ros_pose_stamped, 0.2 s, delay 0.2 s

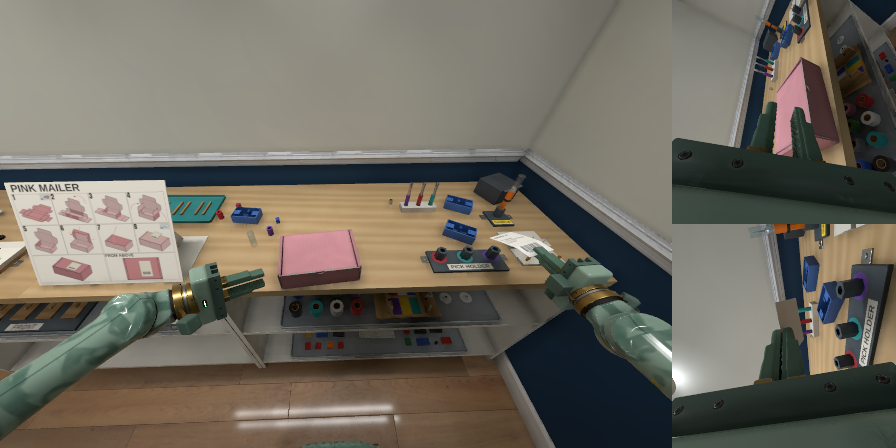R 479 -514 165, 99 0 -14, -13 -7 -99, 0. L 430 160 163, 48 -85 -23, -29 9 -95, 18. Base. Head -2 43. Camera 144 -3 592, 73 -3 -68, -3 -100 0
right_pose: {position: {x: 0.4785, y: -0.5142, z: 0.1654}, orientation: {x: -0.552, y: 0.513, z: -0.483, w: 0.446}}
right_gripper: {position: 0.0003}
left_pose: {position: {x: 0.4301, y: 0.1601, z: 0.1629}, orientation: {x: -0.276, y: 0.734, z: -0.614, w: 0.095}}
left_gripper: {position: 0.0180}
base: {forward: 0.0000, left: 0.0000, turn_left: 0.000}
head: {pan: -0.035, tilt: 0.752}

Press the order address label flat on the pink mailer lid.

right_pose: {position: {x: 0.5071, y: -0.4180, z: 0.1782}, orientation: {x: -0.587, y: 0.484, z: -0.447, w: 0.469}}
right_gripper: {position: 0.0012}
left_pose: {position: {x: 0.4318, y: 0.1599, z: 0.1629}, orientation: {x: -0.281, y: 0.733, z: -0.612, w: 0.095}}
left_gripper: {position: 0.0000}
base: {forward: -0.0002, left: 0.0002, turn_left: 0.000}
head: {pan: -0.032, tilt: 0.752}
